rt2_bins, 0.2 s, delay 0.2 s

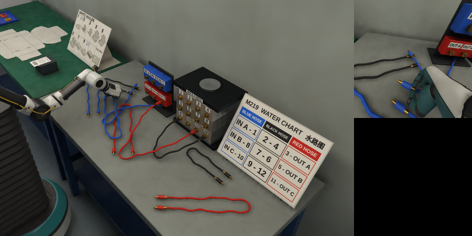R 639 -229 874, 10 40 -91, 90 -42 -9, 0, tips 18 35 106, 19 56 108, 6 44 63, -10 41 56, -22 41 51. Base. Camera -226 -1591 2010, 55 54 -64, 71 -71 1

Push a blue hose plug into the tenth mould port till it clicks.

0 123 128 138 128 128 128 255 129 130 128 129 126 127 128 128 128 128 128 128 128 128 128 128 128 128
